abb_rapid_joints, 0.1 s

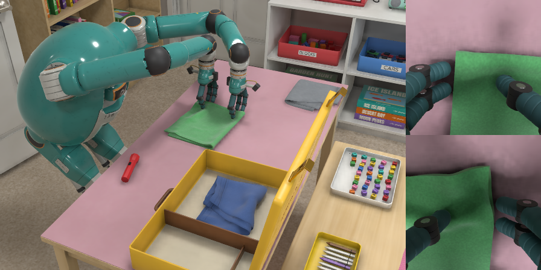R joints 141 13 -93 74 110 -78 1, 437 175 27, 1 -3 -100, 7 100 -3, 44, tips 0 -31 145, 12 30 147, -12 30 146. L joints 115 63 -74 93 -85 88 -37, 567 160 24, 0 -3 -100, -6 -100 3, 44, tips 0 31 145, 12 -30 147, -12 -30 147. Torso joints 295. Base. Camera 1080 -1262 978, -34 74 -58, 91 41 -1
T_ROB_R: MoveAbsJ [141.4,12.8,-93.3,73.7,110.1,-78.3,1.2], vmax, fine, tool0;
T_ROB_R: g_MoveTo 43.9;
T_ROB_R: Set_thumb [0.0,-31.2,145.3];
T_ROB_R: Set_index [11.5,29.7,146.7];
T_ROB_R: Set_middle [-11.5,29.9,146.4];
T_ROB_L: MoveAbsJ [115.3,62.5,-73.7,93.4,-85.1,88.3,-36.5], vmax, fine, tool0;
T_ROB_L: g_MoveTo 43.6;
T_ROB_L: Set_thumb [0.0,30.9,145.4];
T_ROB_L: Set_index [11.5,-29.8,146.8];
T_ROB_L: Set_middle [-11.5,-29.7,146.8];
Set_torso [295.3];
Set_base [0.0,0.0,0.0];

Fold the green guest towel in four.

T_ROB_R: MoveAbsJ [141.2,12.8,-93.4,73.7,110.0,-78.2,1.2], vmax, fine, tool0;
T_ROB_R: Set_thumb [0.0,-30.8,145.3];
T_ROB_R: Set_index [11.5,29.3,146.6];
T_ROB_R: Set_middle [-11.5,29.5,146.4];
T_ROB_L: MoveAbsJ [115.1,62.5,-73.7,93.4,-85.3,88.1,-36.5], vmax, fine, tool0;
T_ROB_L: Set_thumb [0.0,30.6,145.4];
T_ROB_L: Set_index [11.5,-29.4,146.7];
T_ROB_L: Set_middle [-11.5,-29.3,146.7];
